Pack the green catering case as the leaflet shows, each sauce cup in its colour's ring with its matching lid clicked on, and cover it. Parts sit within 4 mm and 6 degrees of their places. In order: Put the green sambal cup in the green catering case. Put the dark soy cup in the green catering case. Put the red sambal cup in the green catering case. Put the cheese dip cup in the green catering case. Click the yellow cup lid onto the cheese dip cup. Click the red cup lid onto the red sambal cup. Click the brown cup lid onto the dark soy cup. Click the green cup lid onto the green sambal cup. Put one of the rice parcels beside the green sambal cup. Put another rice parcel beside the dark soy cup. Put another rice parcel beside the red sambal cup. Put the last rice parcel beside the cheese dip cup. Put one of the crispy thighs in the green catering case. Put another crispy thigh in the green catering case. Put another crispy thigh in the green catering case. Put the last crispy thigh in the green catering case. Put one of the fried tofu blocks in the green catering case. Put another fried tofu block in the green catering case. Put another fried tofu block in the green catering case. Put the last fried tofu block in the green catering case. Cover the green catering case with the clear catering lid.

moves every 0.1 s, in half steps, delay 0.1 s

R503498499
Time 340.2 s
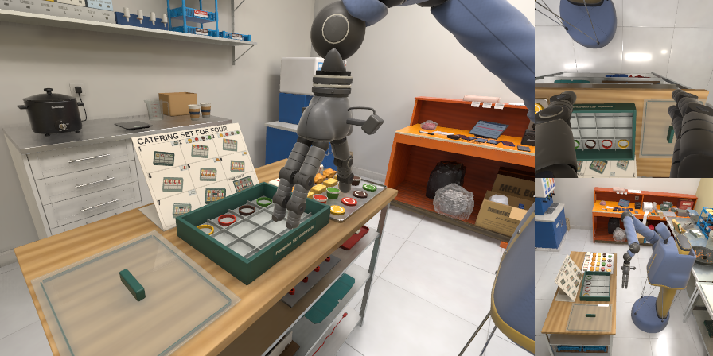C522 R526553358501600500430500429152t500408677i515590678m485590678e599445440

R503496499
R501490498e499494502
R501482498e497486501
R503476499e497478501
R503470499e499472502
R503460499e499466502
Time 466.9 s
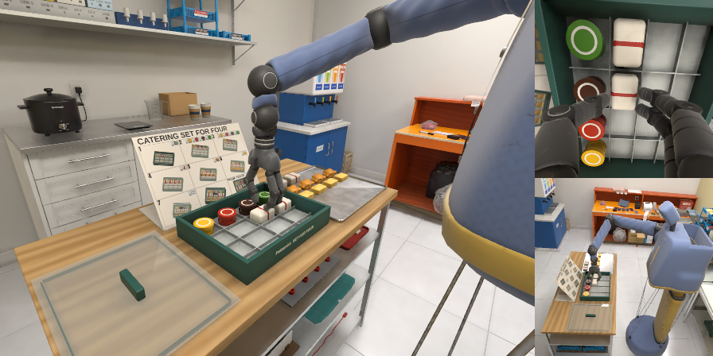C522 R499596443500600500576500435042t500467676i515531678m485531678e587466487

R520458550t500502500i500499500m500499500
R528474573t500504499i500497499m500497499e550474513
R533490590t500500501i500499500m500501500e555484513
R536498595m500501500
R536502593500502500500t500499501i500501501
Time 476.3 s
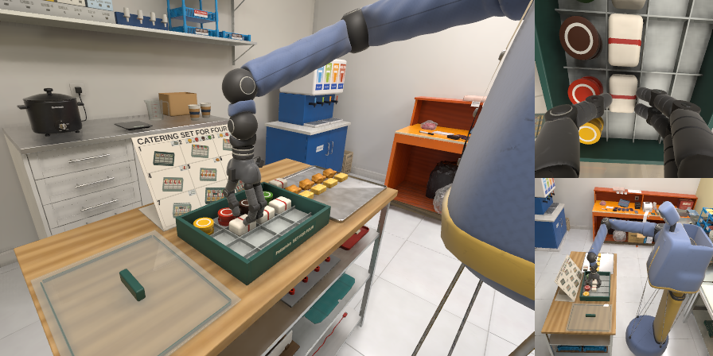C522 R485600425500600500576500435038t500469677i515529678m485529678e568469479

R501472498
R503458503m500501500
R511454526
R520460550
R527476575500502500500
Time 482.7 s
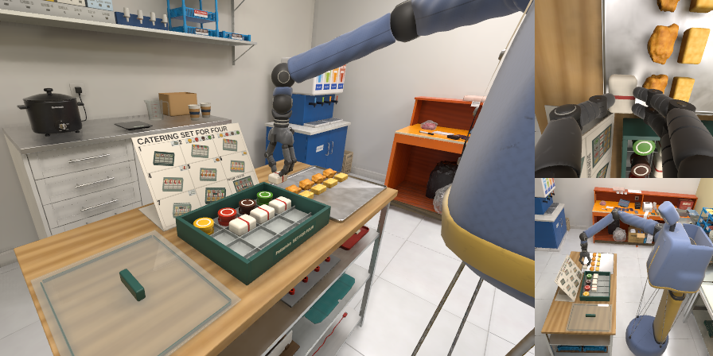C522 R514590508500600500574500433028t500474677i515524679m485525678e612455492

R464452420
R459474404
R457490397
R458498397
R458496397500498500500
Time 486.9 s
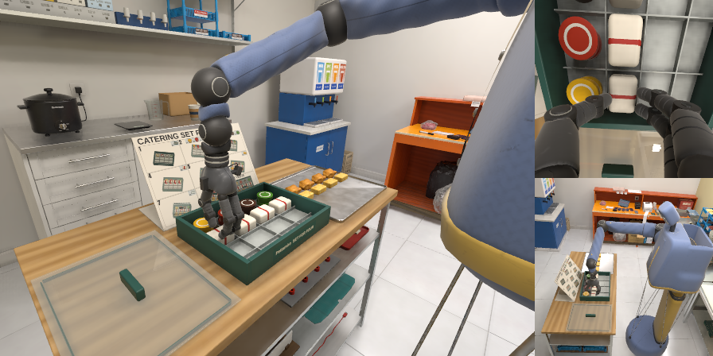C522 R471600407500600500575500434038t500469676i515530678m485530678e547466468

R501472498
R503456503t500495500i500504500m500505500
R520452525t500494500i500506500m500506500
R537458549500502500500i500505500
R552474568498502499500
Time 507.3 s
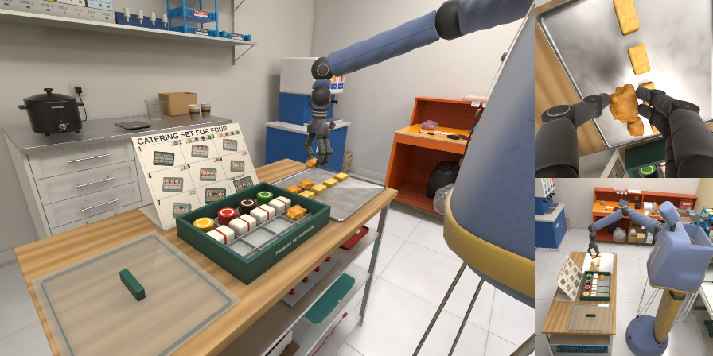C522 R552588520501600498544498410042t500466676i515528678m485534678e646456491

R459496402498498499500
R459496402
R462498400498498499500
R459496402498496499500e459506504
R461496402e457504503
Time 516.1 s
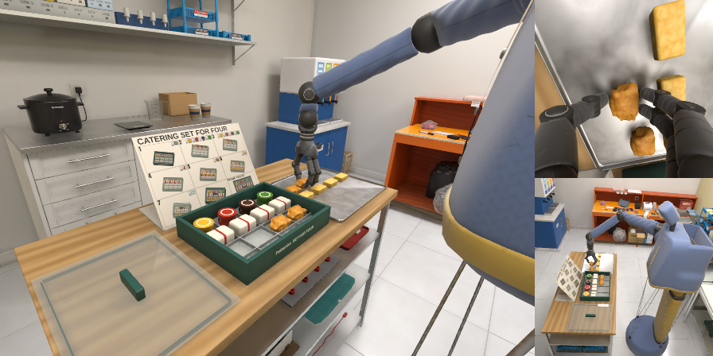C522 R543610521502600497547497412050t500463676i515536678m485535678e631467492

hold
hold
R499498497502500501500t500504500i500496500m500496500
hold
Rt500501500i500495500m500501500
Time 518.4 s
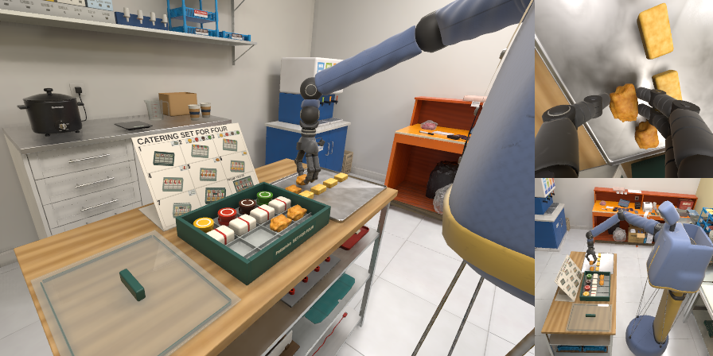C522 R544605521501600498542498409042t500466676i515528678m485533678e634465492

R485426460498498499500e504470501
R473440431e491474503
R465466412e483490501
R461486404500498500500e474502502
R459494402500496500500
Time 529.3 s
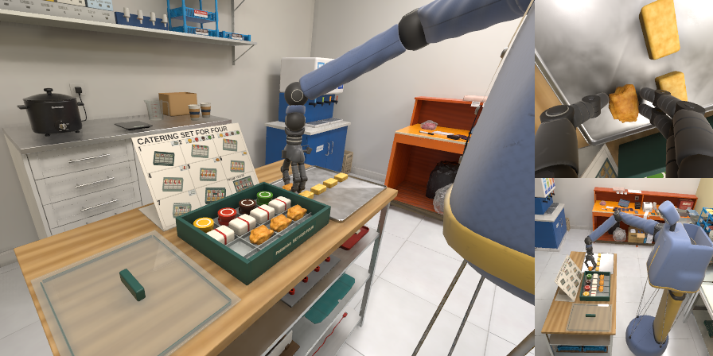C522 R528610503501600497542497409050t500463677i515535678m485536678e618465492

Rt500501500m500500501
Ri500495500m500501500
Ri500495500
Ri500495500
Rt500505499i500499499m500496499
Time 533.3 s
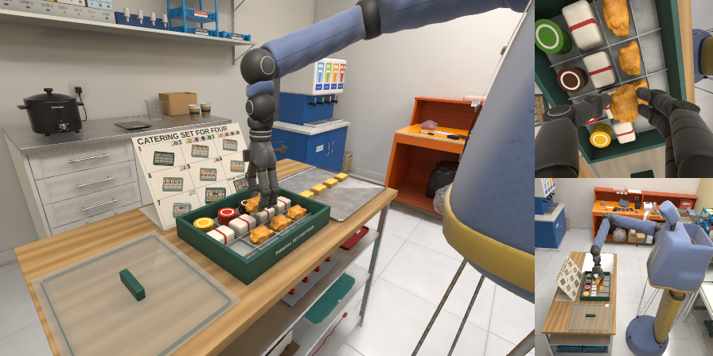C522 R496589421502600498549498413041t500467676i515528678m485533678e573460482

R462496405497498501500e428512467
R467500410
R471504424500498500500
R482514449
R490520472
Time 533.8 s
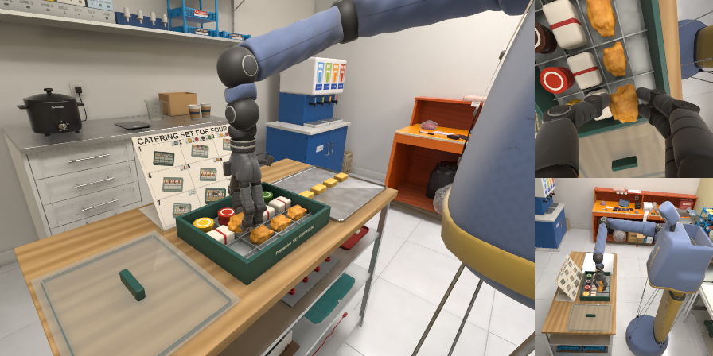C522 R488589400502600498550497413041t500467676i515528678m485533678e558463475

R497514489
hold
hold
hold
hold
hold
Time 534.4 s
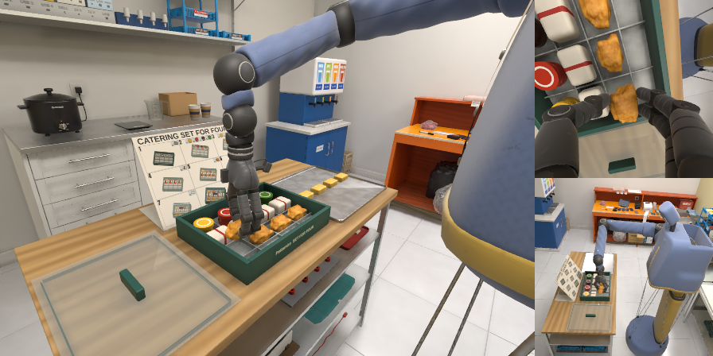C522 R487592398502600498550497413041t500467676i515528678m485533678e555466473

hold
R501498498
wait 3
R501516498500496500500
R501536498500492500500
R500550500500494500500
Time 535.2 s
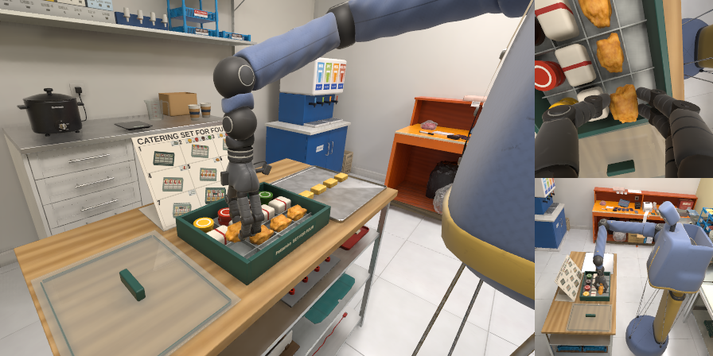C522 R487597399502600497553497415041t500467676i515528678m485533678e554469473

R498550499502496501500e497530495
R501540498e497524495
R501526496t500507499i500495499m500494499e503520499
R501510496499500502500t500502500i500498500m500498500e506510502
R501502496t500499500i500501500m500501500
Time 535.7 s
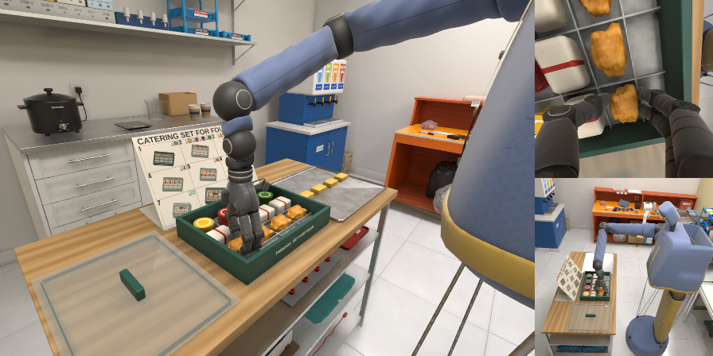C522 R487606399502600498554497416041t500467676i515528678m485533678e554475471

Rt500498500i500502500m500502500
hold
Ri500501500
R499500497502500501500
R499496496509498505500m500502501
R500492492516494509500t500498500
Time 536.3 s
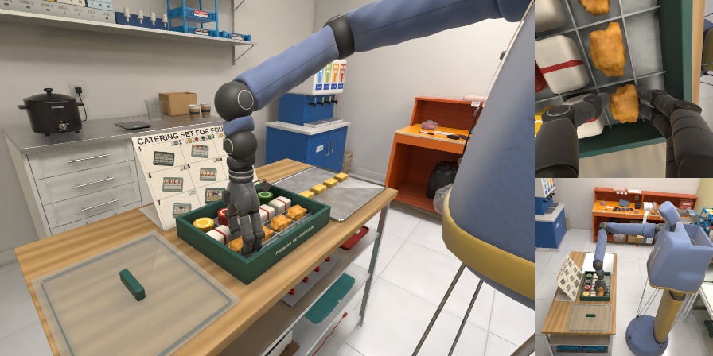C522 R487606399501600498554498416045t500466676i515531678m485535677e554475471

R499488489521490513500
R498488487522484515500t500500499
R496488484522478517500t500501500i500502500
R496488484520476517500i500503500m500498500
R494490494514484510500t500500501i500503500
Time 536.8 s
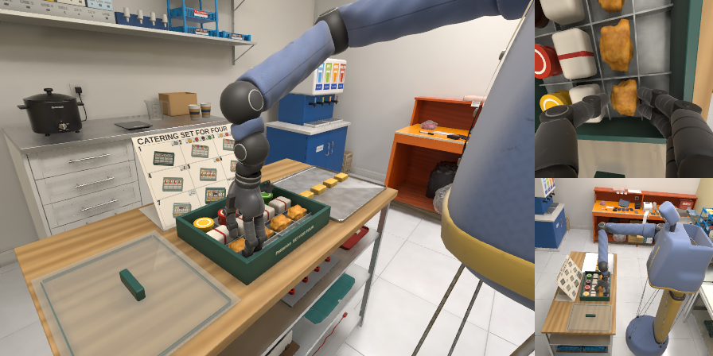C522 R486604397485598516565522427047t500465676i515532678m485536678e546471467

R491494501508494507500
R493498502t500499500
R496498499503500503500
R498496499503500503500
R498498499503500503500
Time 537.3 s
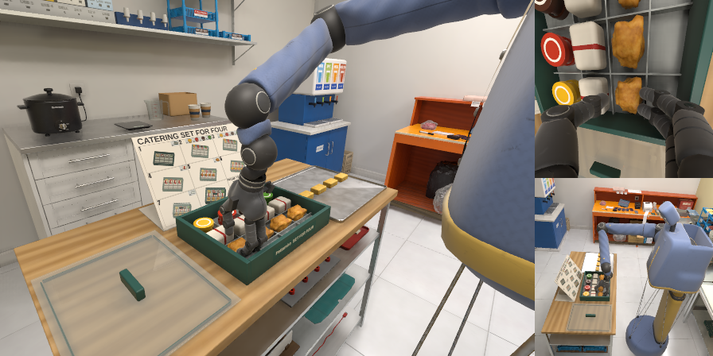C522 R484603397479596521567530432048t500464677i515535678m485535678e544471466

hold
hold
hold
R501496496
R502490494
R500474494e497478501
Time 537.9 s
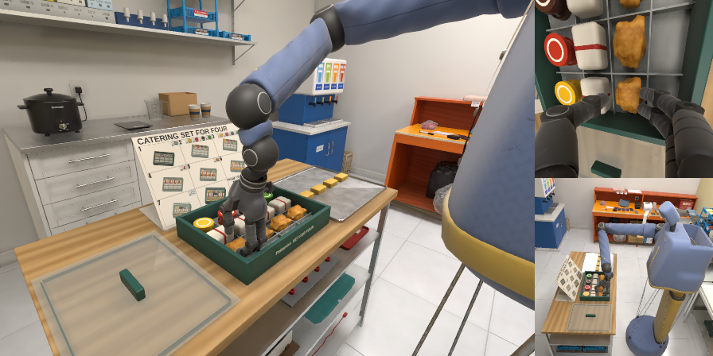C522 R484602397478595522566531432048t500464677i515535678m485535678e544470466

R503456499500502500500t500498500i500502500m500502500
R512444514501508498500
R525442533499516497500t500498500e523432522
R542460559497522497500e542426532
R556482576495524496500i500501500e571454547
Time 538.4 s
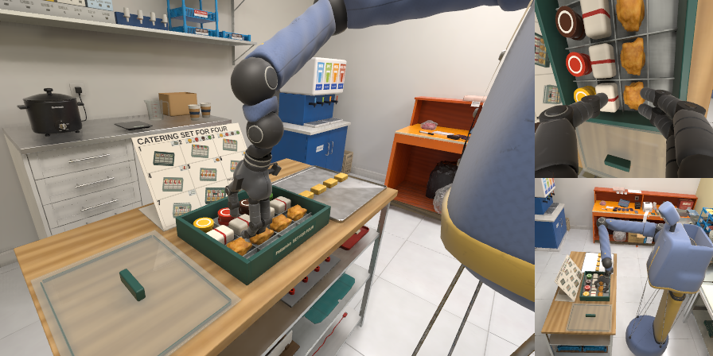C522 R490589405481596523559530425052t500462677i515536678m485536678e549455470

R562496584495526496500e590482553
R562498584495526496500
R559500581495526496500
R558500577495524496500
R557498578497524497500e605512541
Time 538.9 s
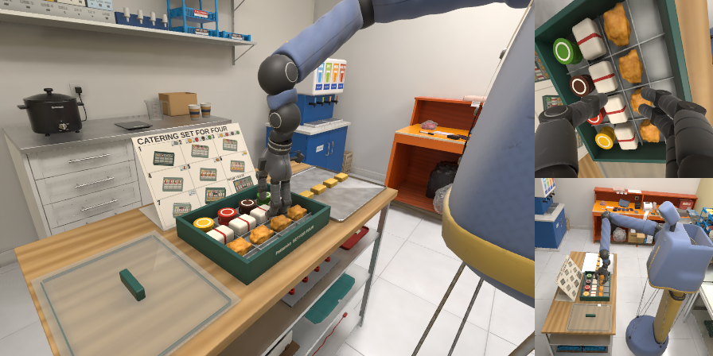C522 R507590428490597521540523411052t500462677i515537678m485536678e575452483

R561500582497526497500
R564502585497526497500
R562500584496526499500
R563498582494526498500e604496522
R562498584494526498500e600494516
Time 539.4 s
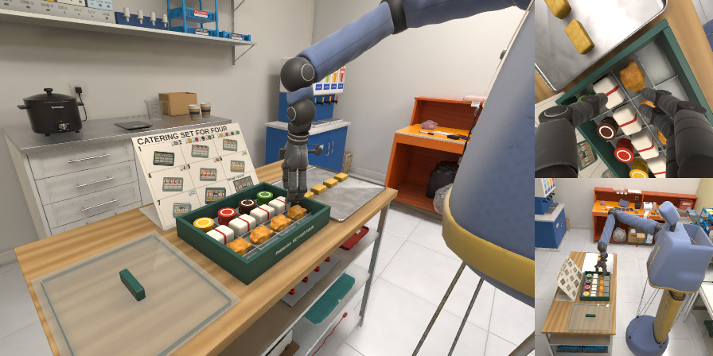C522 R523590450496598519519519404052t500462677i515537678m485536678e599454490

R560498583496526499500e600498510
R562500584496526499500e596502507
R564500585496526501500e595504504
R564500583496526501500e592502499
R564500585496526501500e587500496
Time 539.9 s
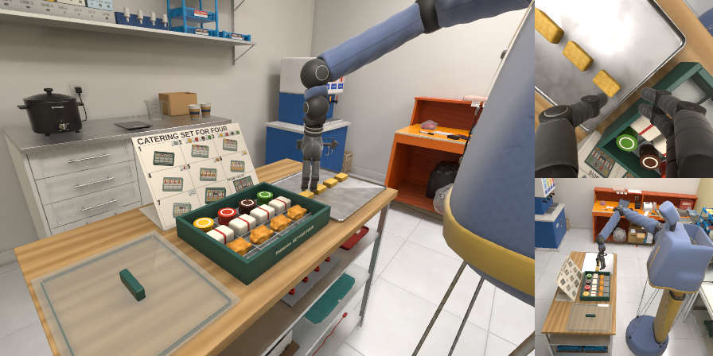C522 R542591477501599513492513401052t500462677i515537678m485536678e632452492

R561498586496526501500
R562498584496526501500
R563498582496526501500
R563500582496526501500e557504490
R562500584496526501500e549500490
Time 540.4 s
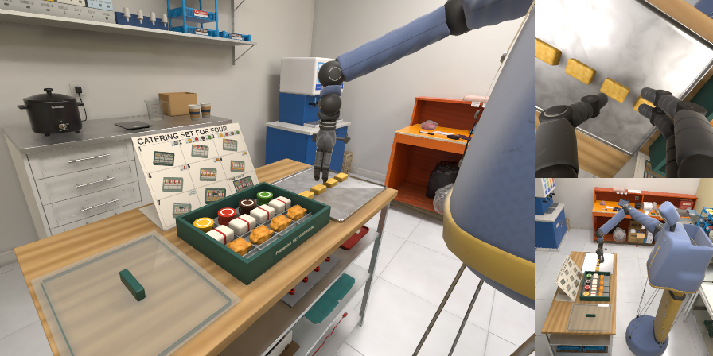C522 R558592498503600508469508405052t500462677i515537678m485536678e649453490

R562498584497526501500e549504490
R564500585497526503500e550510488
R564498585497526503500e539508489
R563500582497526501500e529506494
R557496578497524501500
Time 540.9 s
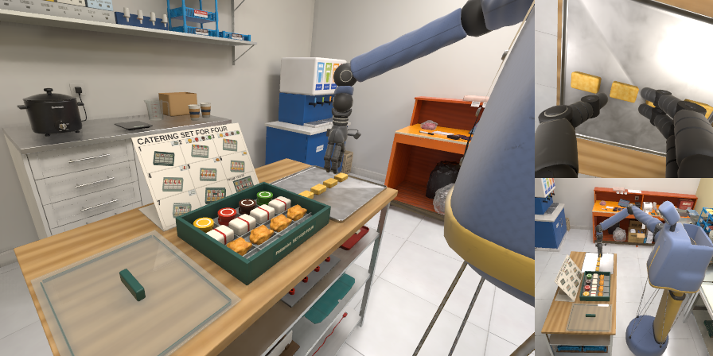C522 R576593523502600502446503416052t500462677i515537678m485536678e663454487

R553498571497520501500
R542498553499516502500
R532496539499514502500
R517496520
R505496504502502501500
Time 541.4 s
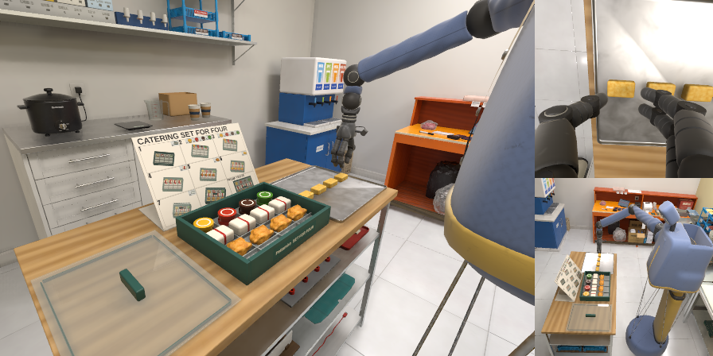C522 R588593539500600499433499426052t500462677i515537678m485536678e668455486

R499496497
hold
hold
hold
R500514500
R499532502
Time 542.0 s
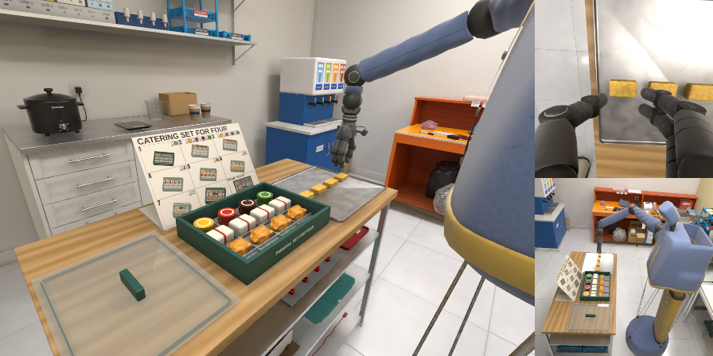C522 R588593540500600500433500426052t500462677i515537678m485536678e668456486

R497542501
R497542501e472516508
R501534498
R501520498
R499508496
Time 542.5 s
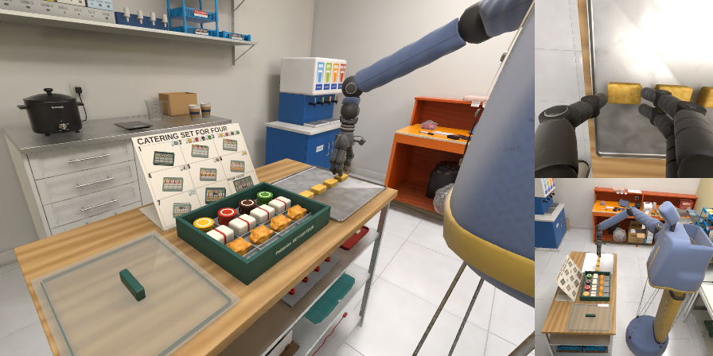C522 R588605541500600500433500426052t500462677i515537678m485536678e664459487

hold
hold
Rt500504500i500496500m500495500
Rt500505500i500495500
Rt500505500i500495500m500494500
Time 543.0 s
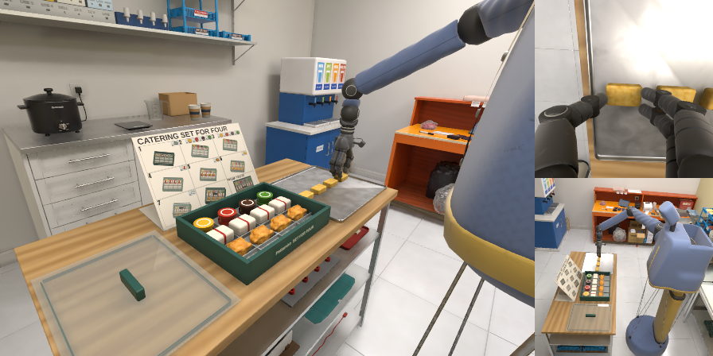C522 R587606540500600500433500426051t500462677i515536678m485536678e664460487

Rt500505500i500495500m500494500
Rt500505500i500495500m500494500
Rt500501500i500495500m500494500
R501498498t500502499i500499499m500498499
Rt500505498i500497499m500496498
Rt500508498i500496499m500495498
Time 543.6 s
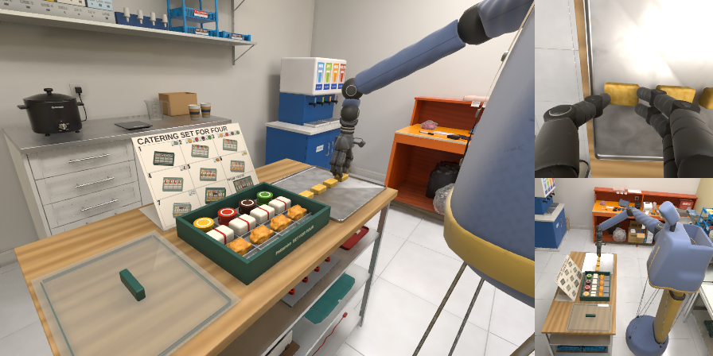C522 R587606541500600500433500426040t500467677i515530678m485529678e664460487

hold
hold
R501494496
R501492496
R499488497
R499482497
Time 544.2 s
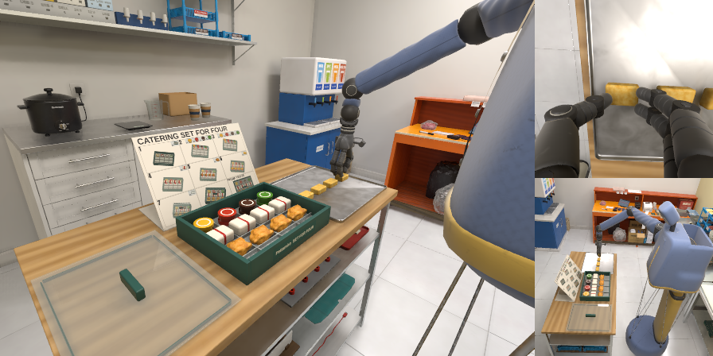C522 R588605541500600500433500426037t500469676i515529678m485529678e664459487

R499468496
R499452496
R497434491
R494424479
R479432454
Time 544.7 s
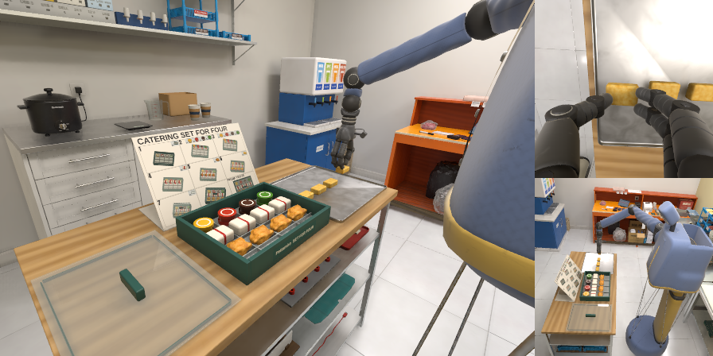C522 R587591539499600500433500426035t500470676i515528678m485528678e670455485

R466450429499498497500e502482501
R458474412e492488504
R452490406e490498505
R454498404e486504506
R456498405e481504507
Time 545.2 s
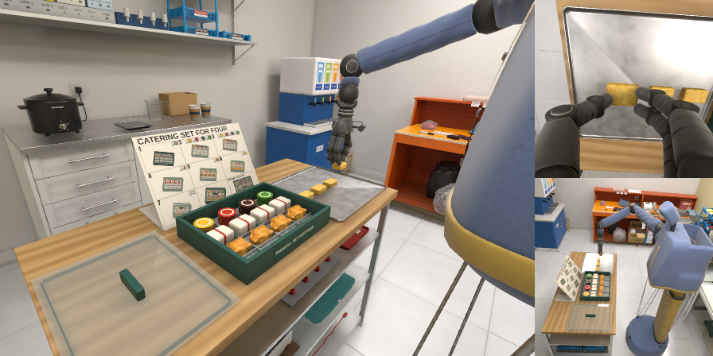C522 R575585516500600501433501425035t500471676i515528678m485528678e669452485

R456496405e479502508
R454496404e474504509
R452496404499498502500e468504509
R454498404e462506509
R454496404e459502510
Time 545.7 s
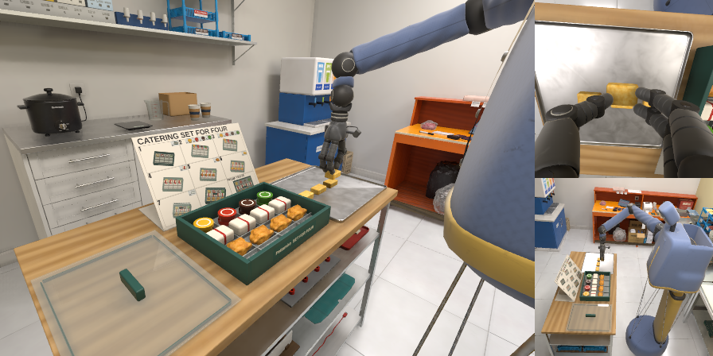C522 R563584490500600501434501425035t500471676i515528678m485528678e661452488

R456498405e453508511
R456496407e446508511
R456498405e440506511
R456496405e438508510
R454496404498498499500e430508510
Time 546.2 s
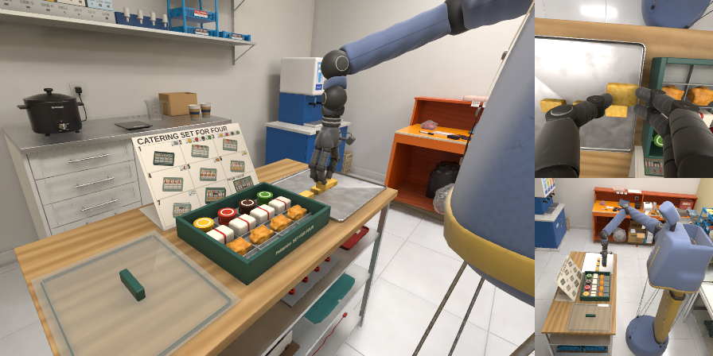C522 R550585464500600501434501425035t500471676i515528678m485528678e644453491

R454498404e424510508
R456498407e425510506
R459500414e428510503
R464502426e437512501
R478512449e460516500
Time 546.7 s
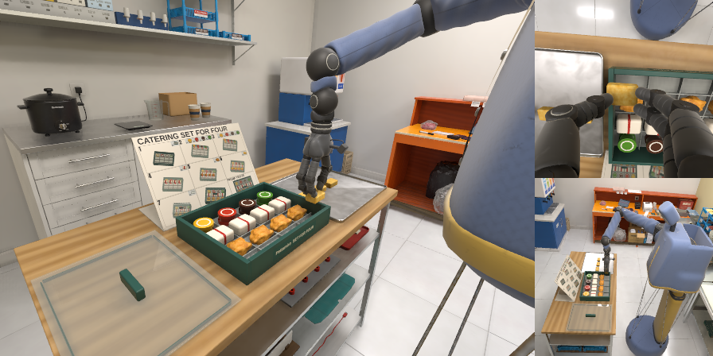C522 R539585440500600500434501424034t500471676i515528678m485528678e621455492

R488520471
R496514486
hold
hold
hold
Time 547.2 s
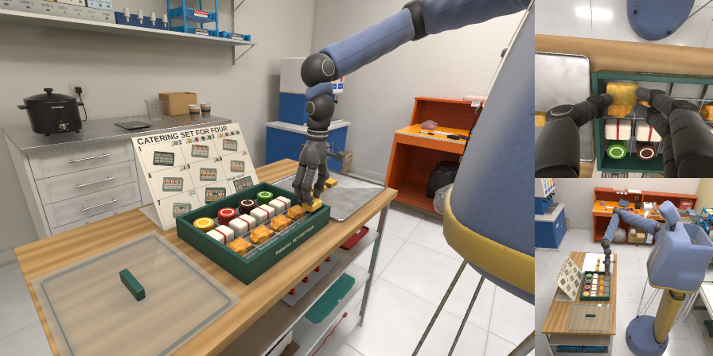C522 R537588437500600500434500424034t500471676i515528678m485528678e617458492

hold
R498518499
R499538502500498500500
R502550501
R500552500
R501542498e499528497
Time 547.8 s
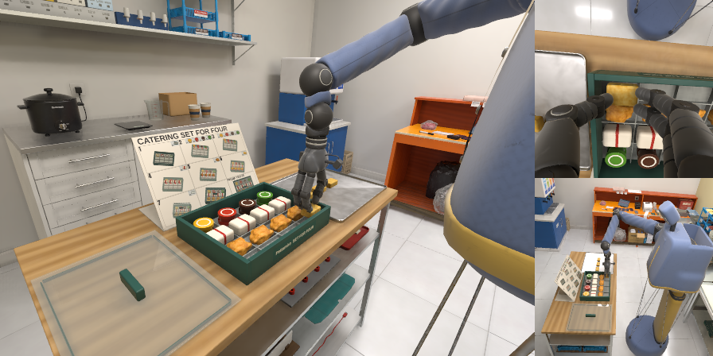C522 R537596437501600499435500424034t500471676i515528678m485528678e617463492

R501528498i500498499m500497499e500512500
R499510497501498503500t500501499i500500499m500499499e504506499
Rt500498500i500503500m500502500
R501496496t500496501i500504501m500504501
Rt500495501i500504501m500505501
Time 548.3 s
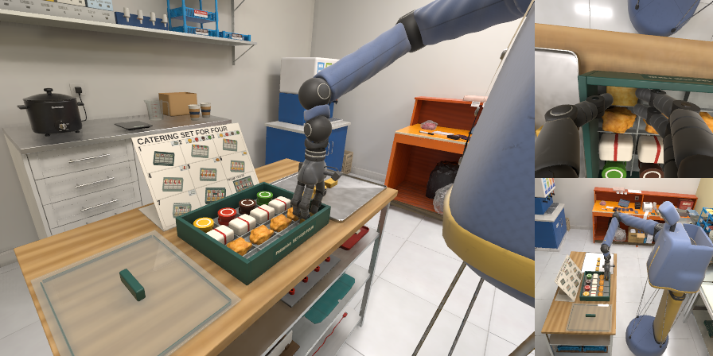C522 R537603437500600500436500423036t500470676i515529677m485528677e616467492

hold
Rm500502500
Rt500496501
R501498498501500498500
R500496494506502494500
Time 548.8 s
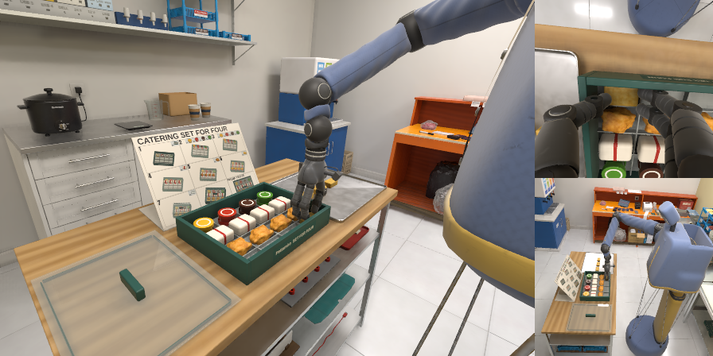C522 R537603437500600500436500423042t500468677i515532678m485533678e615466491

R499494491514504490500t500496500
R497494491517502486500t500498500
R496494492514500488500t500501500
R499496496509500492500t500502500
R504498499
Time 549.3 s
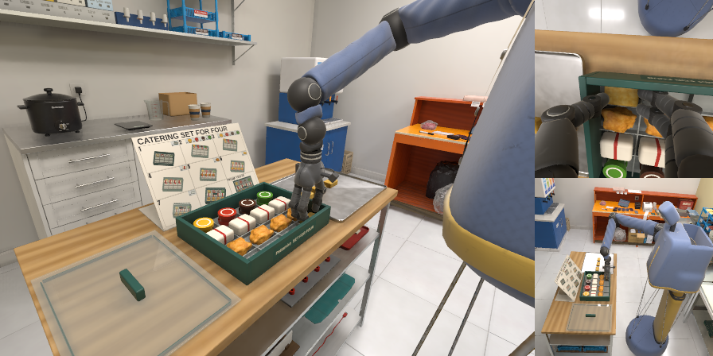C522 R536602436509599511435514425045t500465677i515532678m485533678e599466489

R508498502
R507498504
R504498501
R502498501
hold
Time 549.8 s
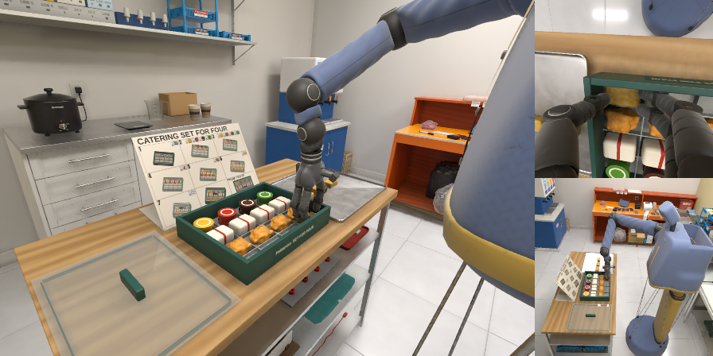C522 R538602437510599511435515425045t500466677i515533678m485533678e600466490

hold
hold
R499494496m500499500
R496490492
R496484492
R499478496
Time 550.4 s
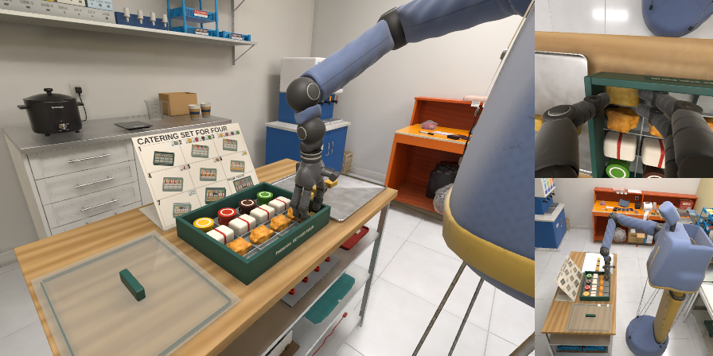C522 R537601437510599511435515425044t500466677i515533678m485532678e600465490

R501468496501498498500
R501460498500494500500e510472503
R504460508500480500500
R511462520500462500500t500497500i500504500m500504500
R517472534497450501500t500496500m500505500
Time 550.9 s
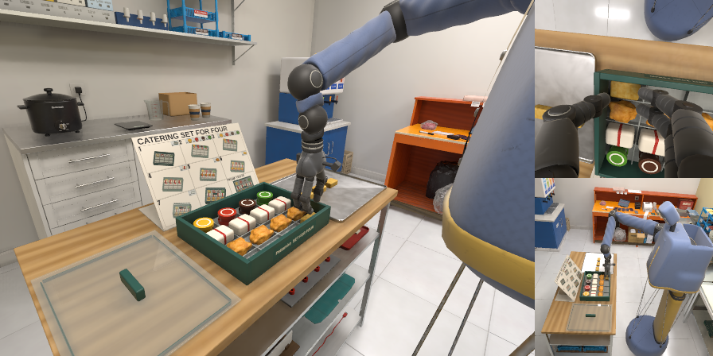C522 R538593438509599512441515421044t500466677i515533678m485532678e602459490

R523482549497442501500i500504500e584478511
R527490556497438501500
R524496558497438501500
R525500560498436499500
R525498560498436499500e589492498
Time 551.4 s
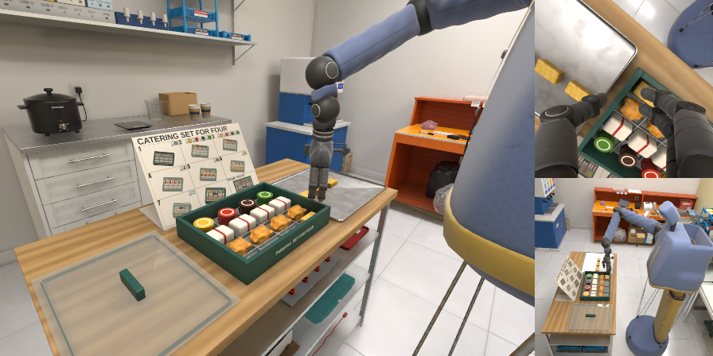C522 R543590452501599512492512401052t500462677i515537678m485537678e623454492

R525498560498436499500
R526500558498436499500
R526500558496438499500
R527500561496436499500e566494491
R525500560498436499500e553490491
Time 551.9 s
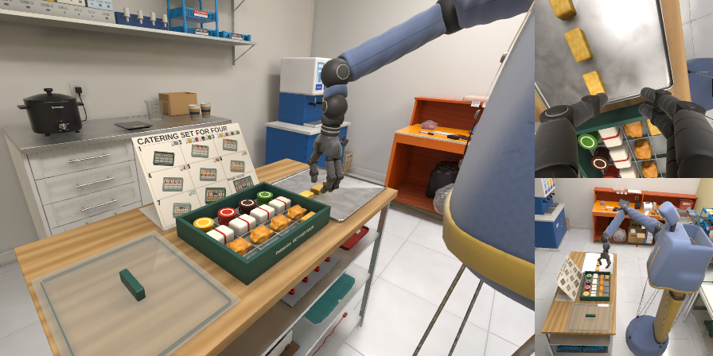C522 R551590471495600507556508417052t500462677i515537678m485537678e648452490

R523500560499436497500
R525500560499436497500e551522491
R525498560501436498500
R528500559501436498500
R523498560501436498500
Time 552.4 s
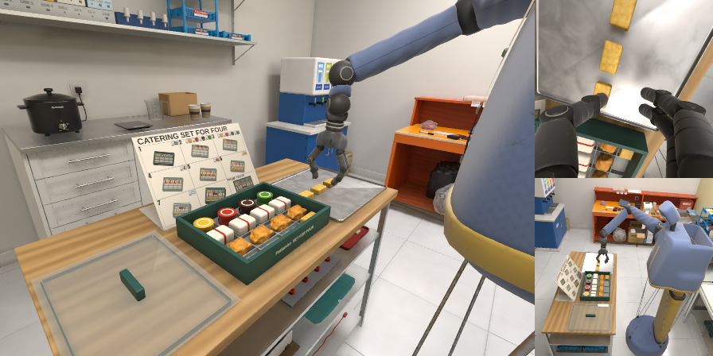C522 R558591489495600502594506466053t500462677i515537678m485537678e659453488

R523500560501438496500
R524500558501438496500
R526498558501436496500
R525498560501436496500e506510500
R524498558503438497500e500506500
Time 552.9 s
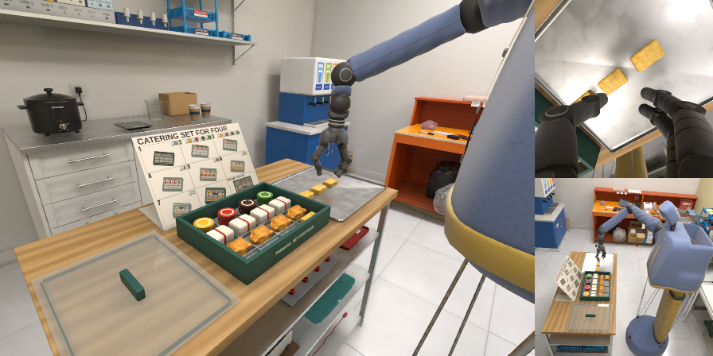C522 R565592506497600499596503526053t500462677i515537678m485537678e661452488

R525500554503442497500
R519498548503448499500
R515498538503458499500
R513498527503468499500
R509498519503478499500
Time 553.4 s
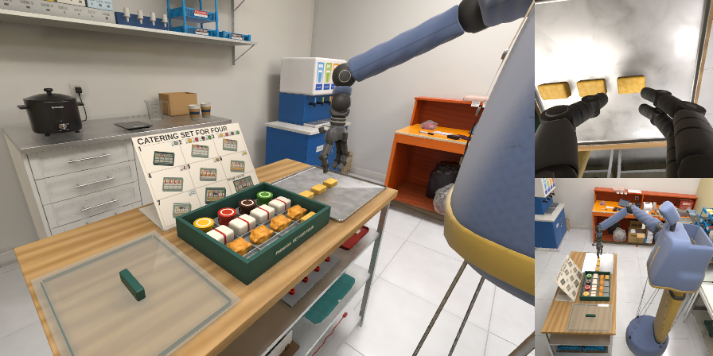C522 R571593520499600499573501569053t500462677i515537678m485537678e660451488

R504496508503488499500
R500496500
hold
hold
hold
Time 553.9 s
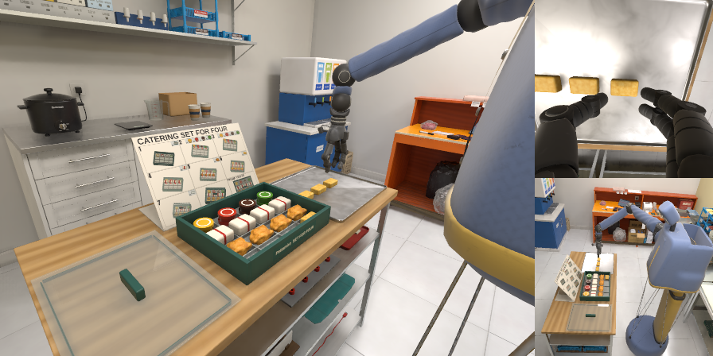C522 R572593522500600500567500574053t500462677i515537678m485537678e660451488

hold
hold
hold
R501494496
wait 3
R501514498
R501532498
R503544499
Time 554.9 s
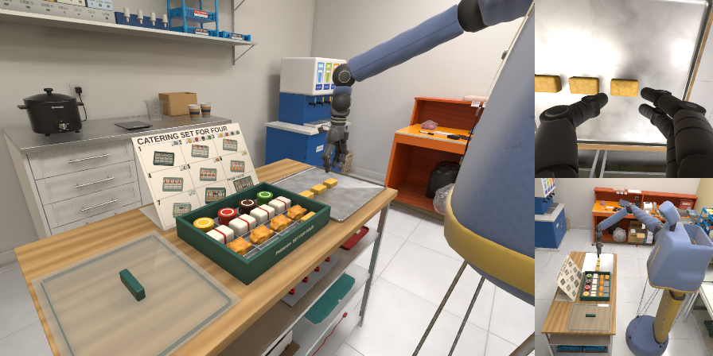C522 R572595522500600500567500574053t500462677i515537678m485537678e659452488

R503546499
R501536498
R501520498
R501508496
hold
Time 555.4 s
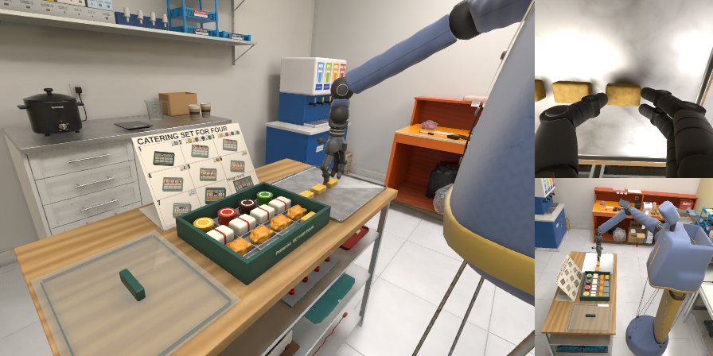C522 R572605522500600500567500574053t500462677i515537678m485537678e656456489

hold
Rt500505500i500495500m500495500
Rt500506500i500494500
Rm500495500
Rt500506500i500494500m500495500
